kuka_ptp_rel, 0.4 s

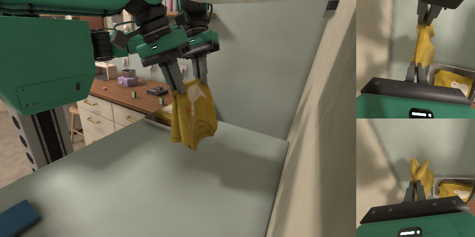R joints 110 15 -94 92 -86 75 -13, 614 65 227, 32 21 -92, -95 2 -32, 7. L joints 100 46 -81 105 91 -84 -33, 618 177 225, 32 -20 -92, -94 2 -33, 7. Torso joints 592. Base. Camera 852 -297 360, -49 75 -44, 83 56 3

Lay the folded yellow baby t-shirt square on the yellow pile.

R: PTP_REL {A1 1.44, A2 -6.13, A3 -0.47, A4 -2.66, A5 -0.33, A6 -1.09, A7 3.35}
R: GRIP(6.4)
L: PTP_REL {A1 -0.23, A2 7.02, A3 1.32, A4 3.20, A5 0.57, A6 -0.12, A7 -3.29}
L: GRIP(5.9)
SET_torso({t1 -1.6})
